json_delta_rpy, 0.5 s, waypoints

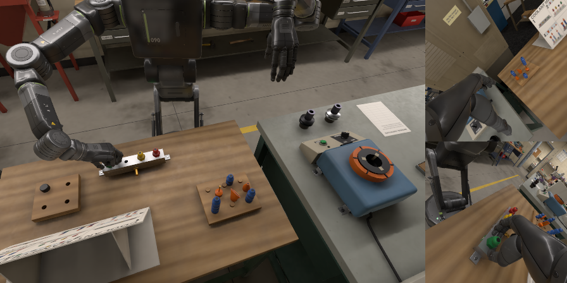R 473 -213 898, 0 1 -100, -48 88 1, 34, tips 14 22 124, 24 71 125, 6 70 125, -10 40 61, -22 40 55. L 336 351 1223, 0 0 -100, -100 0 0, 96, tips 15 12 123, 21 -106 124, 4 -106 125, -13 -107 122, -28 -104 102. Base. Camera 967 97 1640, -62 9 -78, 7 100 6

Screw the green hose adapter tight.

{"right": {"position": {"x": -0.6, "y": 1.4, "z": 0.0}, "rotation": {"roll": -0.2, "pitch": 0.2, "yaw": 62.8}, "grip": 0.36, "thumb": {"thumb_x": 0.1, "thumb_y": -0.2, "thumb_z": 0.0}, "index": {"index_x": 0.0, "index_y": 0.1, "index_z": 0.0}, "middle": {"middle_x": 0.5, "middle_y": 0.5, "middle_z": 0.0}, "ring": {"ring_x": 0.0, "ring_y": -0.1, "ring_z": 3.1}, "little": {"little_x": 0.2, "little_y": -0.5, "little_z": 3.7}}, "left": {"position": {"x": 0.1, "y": 0.8, "z": -0.3}, "rotation": {"roll": -0.1, "pitch": 0.0, "yaw": 0.0}}}
